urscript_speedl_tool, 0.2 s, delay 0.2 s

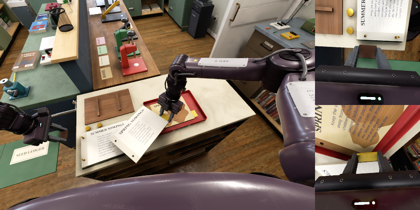R 43 581 325, -18 95 -27, 80 -2 -60, 43. L -408 533 210, 33 94 11, 30 0 -95, 39. Base. Head -6 55. Camera 651, 0 82 57, 100 0 0

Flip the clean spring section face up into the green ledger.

speedl(in_tool([-0.224, -0.014, 0.082, 0.23, 0.05, 0.64]), a=5) # right
rq_move(196) # right
speedl(in_tool([0.000, 0.000, 0.000, 0.00, 0.00, 0.00]), a=5) # left
rq_move(195) # left
set_base([0.000, 0.000, 0.00])
set_head([0.00, 0.00])
